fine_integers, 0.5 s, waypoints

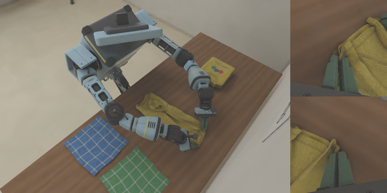R 772 -86 799, 46 46 -76, 71 -71 0, 3. L 754 57 799, 46 -47 -76, -71 -71 1, 6. Base. Camera 879 -669 1903, -39 47 -79, 74 67 4
77191,-8591,79900,-25158,-10440,-9309,343,75413,5676,79879,25089,-10328,9249,556,0,0,0

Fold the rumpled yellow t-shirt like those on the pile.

76858,-8446,80648,-25162,-10423,-9235,0,75079,5506,80637,25173,-10384,9084,684,-7,0,0
